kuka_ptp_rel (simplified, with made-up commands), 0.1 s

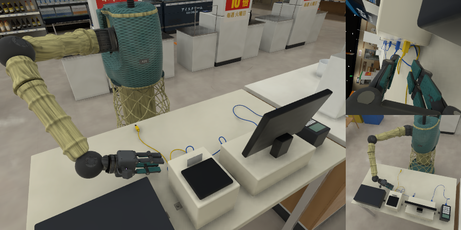R joints 108 40 37 81 25 -54 -32, 854 -175 862, 6 93 -35, -2 -35 -94, 31. Torso joints 574. Base. Camera 1350 -311 1444, -75 32 -58, 41 91 -3

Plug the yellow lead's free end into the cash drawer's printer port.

PTP_REL {A1 4.40, A2 -0.22, A3 -2.41, A4 3.75, A5 -4.74, A6 4.50, A7 5.37}
GRIP(33.9)
SET_torso({t1 -1.0})
